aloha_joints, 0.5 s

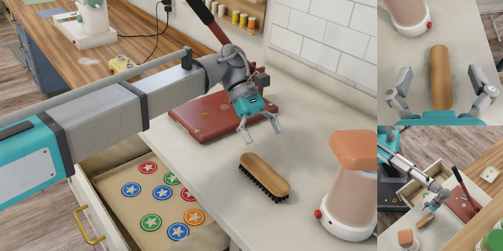R joints -55 141 141 -54 -102 -81, 595 499 1025, 53 -63 -58, -77 -64 0, 70. Torso joints 638. Camera 553 -129 1497, -16 80 -58, 98 20 0
[-0.952, 0.141, 0.141, -0.941, -1.777, -1.422, 1.00, 0.638]

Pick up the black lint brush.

[-0.953, 0.141, 0.142, -0.949, -1.778, -1.423, 1.00, 0.580]
